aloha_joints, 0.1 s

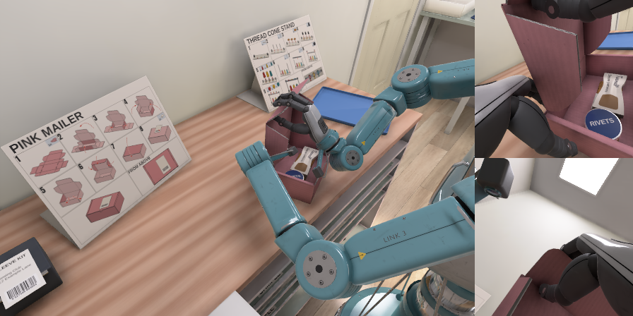R joints 73 -2 -113 76 -59 -92 121, 556 105 246, 97 26 -2, 2 0 100, 28, tips 15 27 124, 21 69 124, 5 69 125. L joints 42 33 -35 86 70 -61 6, 538 145 69, -19 -43 -88, -90 43 -1, 73, tips 15 -2 124, 21 -91 125, 4 -90 125. Torso joints 327. Base. Camera 157 703 698, 51 -56 -65, -74 -67 0
[0.726, 0.579, -0.613, 1.502, 1.215, -1.056, 0.102, 0.76, 0.015, -0.002, 0.124, 0.021, -0.091, 0.125, 0.004, -0.090, 0.125, 1.266, -0.033, -1.969, 1.321, -1.034, -1.602, 2.114, 0.29, 0.015, 0.027, 0.124, 0.021, 0.069, 0.124, 0.005, 0.069, 0.125, 0.327, 0.000, 0.000, 0.000]

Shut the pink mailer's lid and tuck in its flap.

[0.726, 0.578, -0.612, 1.499, 1.217, -1.056, 0.099, 0.76, 0.015, -0.003, 0.124, 0.021, -0.090, 0.125, 0.004, -0.091, 0.125, 1.171, -0.069, -1.923, 1.156, -1.226, -1.613, 2.178, 0.26, 0.016, 0.028, 0.124, 0.021, 0.067, 0.124, 0.004, 0.069, 0.125, 0.327, 0.000, 0.000, 0.000]
